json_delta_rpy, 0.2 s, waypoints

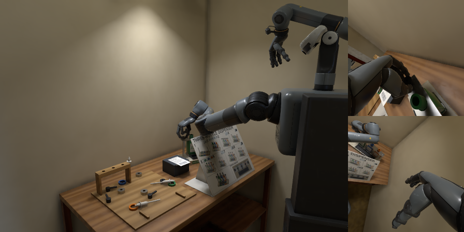R 388 116 640, -7 -39 -92, 89 39 -23, 96, tips 17 -13 122, 29 106 123, 6 107 125, -18 107 121. L 485 647 170, -1 1 -100, 53 -85 -1, 20, tips 17 -29 123, 25 -68 124, 6 -64 124, -13 -41 62. Base. Camera -967 267 653, 93 29 -23, 29 -96 -1

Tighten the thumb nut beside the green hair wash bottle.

{"right": {"position": {"x": -0.7, "y": 1.2, "z": 0.1}, "rotation": {"roll": -0.1, "pitch": -0.1, "yaw": 0.0}, "thumb": {"thumb_x": 0.0, "thumb_y": 0.1, "thumb_z": 0.0}, "index": {"index_x": 0.0, "index_y": -0.1, "index_z": 0.0}, "middle": {"middle_x": 0.0, "middle_y": -0.1, "middle_z": 0.0}, "ring": {"ring_x": 0.0, "ring_y": -0.1, "ring_z": 0.0}}, "left": {"position": {"x": 0.1, "y": 2.5, "z": -0.8}, "rotation": {"roll": -0.2, "pitch": 0.0, "yaw": -24.6}, "grip": 0.05, "thumb": {"thumb_x": 2.0, "thumb_y": -13.0, "thumb_z": -3.5}, "index": {"index_x": -0.5, "index_y": 6.5, "index_z": -1.5}, "middle": {"middle_x": 0.0, "middle_y": 7.6, "middle_z": -2.5}, "ring": {"ring_x": 0.0, "ring_y": 0.0, "ring_z": -3.0}}, "base": {"forward": 0.1, "left": 0.0, "turn_left": 0.0}}
